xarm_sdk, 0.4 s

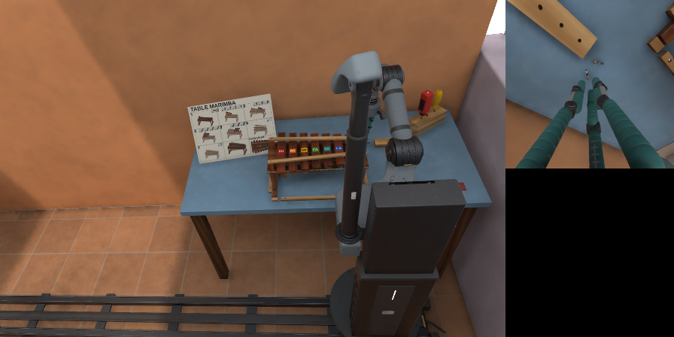R 649 1 45, 3 4 -100, -99 16 -2, 18. Base. Camera -740 295 1329, 67 15 -73, 6 -99 -15
arm.set_servo_cartesian([649.3, 1.3, 44.6, -178.8, 2.7, -99.4])
arm.set_gripper_position(122)
base.move(0.0, 0.0, 0.0)

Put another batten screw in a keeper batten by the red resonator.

arm.set_servo_cartesian([651.4, 1.0, 26.1, -178.1, 3.4, -98.0])
arm.set_gripper_position(118)
